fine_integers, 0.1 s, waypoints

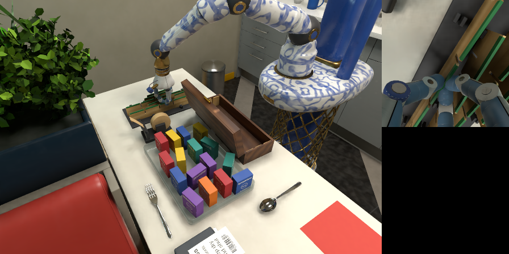R 568 -251 60, 0 -5 -100, -6 -100 5, 0, tips 0 -10 146, 5 4 146, -5 4 146. Base. Camera 905 584 674, -36 -66 -66, -86 51 -4
56822,-25085,5961,30886,-940,31,0,0,-976,14609,549,388,14612,-547,389,14613,0,0,0

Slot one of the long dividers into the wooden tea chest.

56832,-25086,7334,30916,-947,185,1897,0,1108,13337,-1801,-1026,12548,1802,-1025,12549,48,-14,1
